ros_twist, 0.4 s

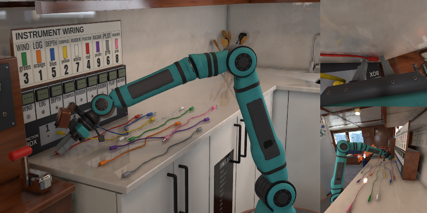R 770 541 18, 51 57 -64, -75 66 0, 38. Camera -211 1647 541, 44 -86 -25, -89 -45 -2

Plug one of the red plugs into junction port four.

twist: {linear: {x: 0.000, y: 0.000, z: -0.001}, angular: {x: 0.00, y: 0.00, z: -0.02}}
gripper: {position: 0.005}
